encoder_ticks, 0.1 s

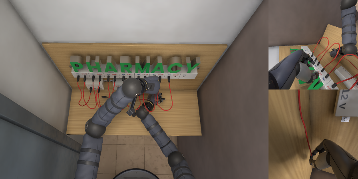R joints 37 -1 -38 73 -36 -83 8, 655 -140 29, 15 -76 -64, 99 17 3, 2, tips 14 34 124, 16 56 127, 6 45 63, -10 43 56, -22 41 51. L joints 82 -3 -32 81 50 -106 -50, 591 -32 387, 58 17 -80, 4 97 23, 16, tips 15 -25 124, 15 -68 125, 7 -44 74, -10 -40 66, -21 -39 60. Torso joints 702. Base. Camera 190 21 1287, 39 1 -92, 2 -100 0
2466,2031,1610,2883,1638,1106,2138,2,14,34,124,16,56,127,6,45,63,-10,43,56,-22,41,51,2975,2018,1680,2974,2617,841,1474,16,15,-25,124,15,-68,125,7,-44,74,-10,-40,66,-21,-39,60,702,0,0,2048

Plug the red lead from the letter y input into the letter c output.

2462,2039,1609,2893,1644,1110,2134,0,15,44,121,18,46,123,6,45,62,-10,43,56,-21,42,52,2971,2023,1671,2987,2619,846,1489,16,15,-25,124,15,-69,125,6,-44,73,-10,-40,66,-21,-39,60,702,0,0,2048
